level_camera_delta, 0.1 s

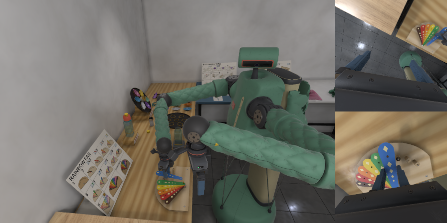R -65 861 833, 0 100 0, 36 0 93, 30. L 66 552 507, 0 100 0, -9 0 100, 110. Base. Camera 934, -3 47 88, 100 7 0

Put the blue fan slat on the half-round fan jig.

R500504500500500500497 L500500500 B500500500
